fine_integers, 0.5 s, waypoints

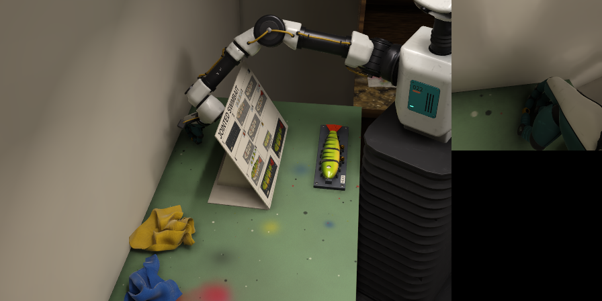R 360 -681 -4, -2 -6 -100, -28 -96 6, 2, tips 18 34 106, 19 57 108, 7 44 70, -10 40 62, -21 40 56. Base. Camera 1463 482 1226, -57 -53 -63, -64 76 -5
36034,-68121,-411,30476,-4364,-147,188,1785,3366,10590,1892,5728,10775,667,4380,6957,-954,4043,6151,-2118,4010,5552,0,0,0

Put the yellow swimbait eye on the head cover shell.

35997,-68137,3231,30472,-4370,-168,35,1825,3406,10506,1939,5415,10624,667,4380,6613,-1006,4093,5985,-2102,4035,5311,7,0,1
